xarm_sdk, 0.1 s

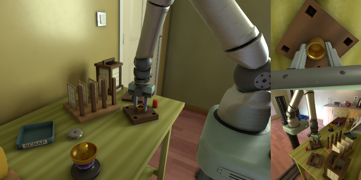R 432 -30 42, 0 0 -100, -99 -12 0, 37. Base. Camera 122 605 442, 43 -81 -40, -87 -49 4
arm.set_servo_cartesian([431.6, -30.4, 41.8, 179.9, 0.0, -83.3])
arm.set_gripper_position(285)
base.move(0.0, 0.0, 0.0)

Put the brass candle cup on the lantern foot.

arm.set_servo_cartesian([431.6, -30.6, 41.5, 179.9, 0.0, -83.8])
arm.set_gripper_position(509)
base.move(0.0, -0.2, 0.0)
